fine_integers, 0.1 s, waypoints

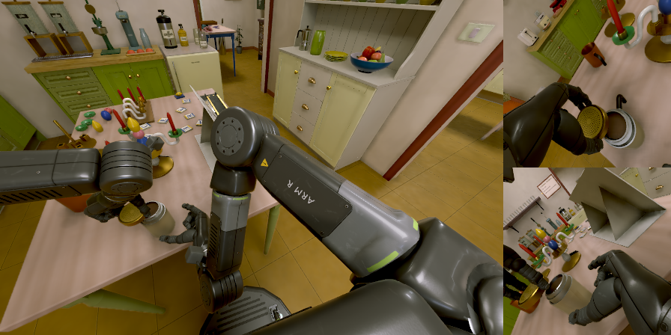R 354 118 89, 54 80 -24, 83 -56 0, 60, tips 15 -4 124, 15 98 126, 6 43 74, -9 40 66, -22 39 60. L 380 213 147, 1 3 -100, -41 -91 -3, 60, tips 15 -5 124, 24 -79 125, 5 -80 126, -10 -43 56, -22 -42 51. Base. Camera 82 -21 542, 66 -20 -72, -29 -96 1
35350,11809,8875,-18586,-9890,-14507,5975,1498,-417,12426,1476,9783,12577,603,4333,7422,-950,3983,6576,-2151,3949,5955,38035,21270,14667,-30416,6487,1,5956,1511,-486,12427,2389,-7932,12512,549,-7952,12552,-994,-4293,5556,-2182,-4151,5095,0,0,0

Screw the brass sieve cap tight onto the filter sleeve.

37738,15113,9159,-18581,-9884,-14512,5874,1484,-367,12445,1480,9779,12579,603,4345,7345,-952,3994,6537,-2131,3958,5919,39960,18888,12766,-30525,6393,482,4547,1502,-1477,12430,2298,-7555,12551,544,-7452,12454,-1010,-4277,5556,-2123,-4107,5147,6,-51,-3
